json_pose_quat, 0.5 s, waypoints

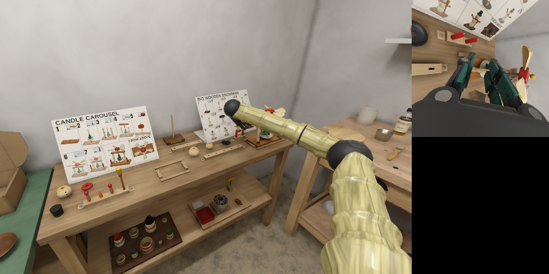R 853 -745 973, 33 -70 -63, -23 -71 67, 30. Base. Head -31 28. Camera 129 -48 1413, 76 -45 -48, -51 -86 0
{"arm": {"position": [0.853, -0.745, 0.973], "rotation": [0.381, 0.902, -0.041, 0.200], "gripper": 0.030}, "base": [0.000, 0.000, 0.000], "head": [-0.537, 0.496]}

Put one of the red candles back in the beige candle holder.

{"arm": {"position": [0.888, -0.740, 0.927], "rotation": [0.179, 0.910, -0.200, 0.316]}, "head": [-0.535, 0.497]}
